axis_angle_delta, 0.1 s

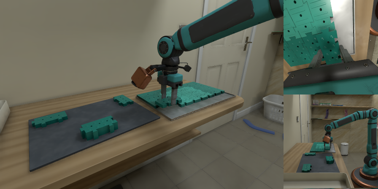R 627 63 49, 0 0 -100, -100 6 0, 55. Camera 177 508 316, 77 -52 -36, -57 -82 -2

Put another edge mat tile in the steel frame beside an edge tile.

position: 0.1 0.0 -0.1; gripper: 4.5
